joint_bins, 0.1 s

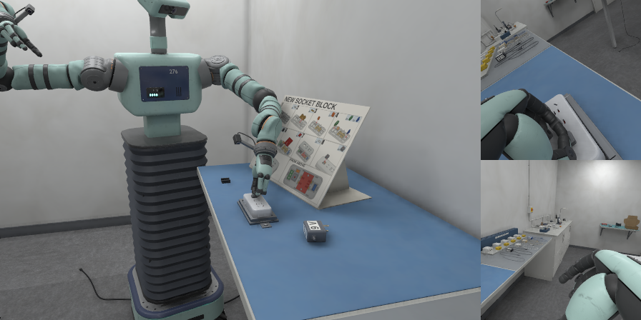R joints -29 80 73 121 126 -75 73, 353 -401 413, 36 60 -72, 93 -33 18, 39, tips 13 4 104, 13 74 105, 6 37 62. L joints 67 29 -57 54 80 -51 40, 661 86 35, -6 -27 -96, -98 22 0, 0, tips 15 -33 91, 16 -43 92, 5 -37 62. Torso joints 286. Base. Camera 1389 -300 373, -87 41 -28, 43 90 -1

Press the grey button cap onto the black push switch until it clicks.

128 128 128 128 128 128 128 125 128 128 128 128 128 128 128 128 128 128 126 128 125 128 129 126 0 128 128 128 128 128 128 128 128 127 128 128 128 128
